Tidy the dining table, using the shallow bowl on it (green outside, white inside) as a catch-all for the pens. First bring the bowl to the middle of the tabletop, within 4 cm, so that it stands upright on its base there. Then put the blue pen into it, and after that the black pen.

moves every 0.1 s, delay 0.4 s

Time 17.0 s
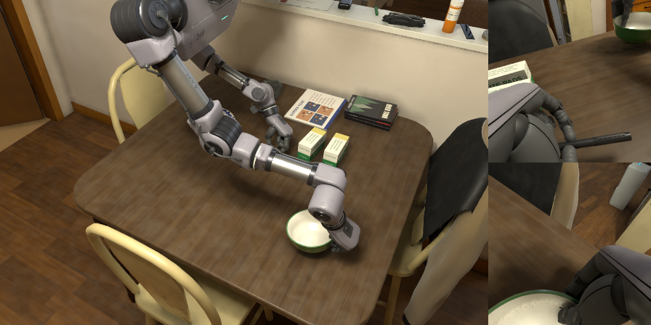C542 R565734433479591537592530477000t514540624i521553626m505553624r489549622l471549610e485665461 L529742537481592465411500546000t515465607i521448610m505456565r488459557l473462553e451659589

R490475472500506501500 L500479500t503486493i499515489
R491479476500505500500 L500491500t502490496i499511493
R494486483501504500500 L500498500t502491496i499510494
R497493492
Lt503491496
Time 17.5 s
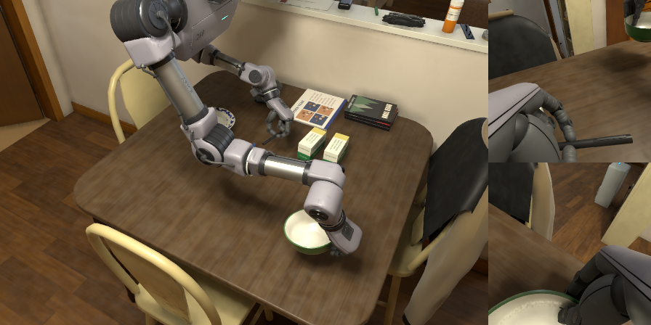C542 R561718418483591538590530468000t514540624i521553626m505553624r489549622l471549610e481667454 L529725537481592465411500546000t515465607i521448609m505455562r488457556l472460551e445654590

R501500501500500501500
hold
hold
Rm500492496 B499502500
B495508502
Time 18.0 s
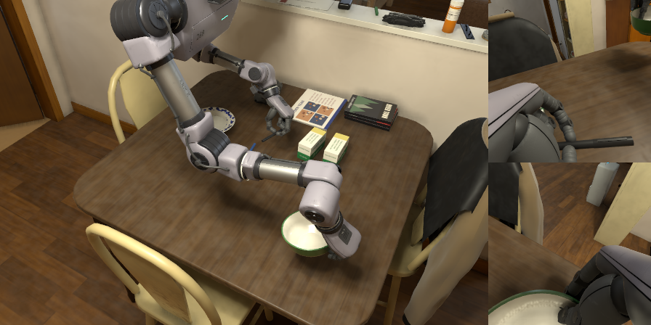C542 R558713413485591540588530464000t514540624i521553626m505553624r489548622l471549610e478667449 L529724537481592464411500546000t515466607i521448610m505455562r488457556l472460551e444653591

B490517505
B485526507
B480534509
B476541511
B472547513
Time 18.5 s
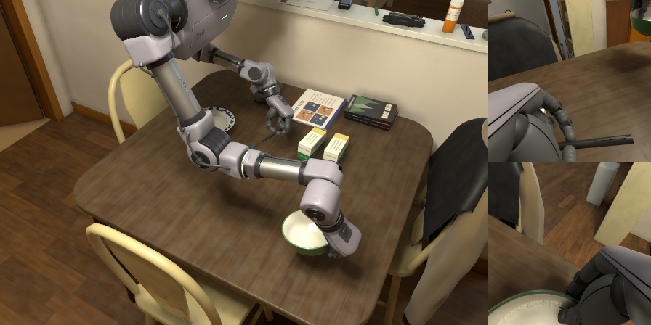C542 R559713415485591539588530464000t514540624i521553626m505553624r489549622l471549610e479667450 L528724539481591464411500546000t515466607i521448610m505455562r488457556l472460551e444653592

R500500502 B469552514
B466555515
L500500500 B465557516
B464559516
B465559516
